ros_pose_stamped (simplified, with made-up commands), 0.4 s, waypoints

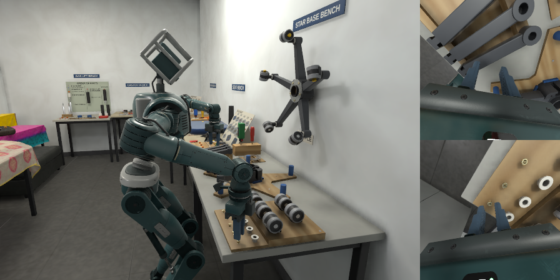R 259 -531 39, 1 0 -100, 62 78 1, 20. L 334 262 131, 1 -1 -100, 72 -70 1, 41. Base. Camera 53 -1190 500, 17 96 -23, 99 -17 0
right_pose: {position: {x: 0.2593, y: -0.5306, z: 0.0390}, orientation: {x: 0.330, y: 0.944, z: 0.002, w: 0.004}}
right_gripper: {position: 0.0205}
left_pose: {position: {x: 0.3342, y: 0.2616, z: 0.1308}, orientation: {x: 0.921, y: 0.390, z: 0.002, w: 0.006}}
left_gripper: {position: 0.0410}
base: {forward: 0.0000, left: 0.0000, turn_left: 0.000}

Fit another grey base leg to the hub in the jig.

right_pose: {position: {x: 0.2593, y: -0.5304, z: 0.0393}, orientation: {x: 0.330, y: 0.944, z: 0.002, w: 0.004}}
left_pose: {position: {x: 0.3110, y: 0.3450, z: 0.1279}, orientation: {x: 0.997, y: 0.080, z: 0.000, w: -0.001}}
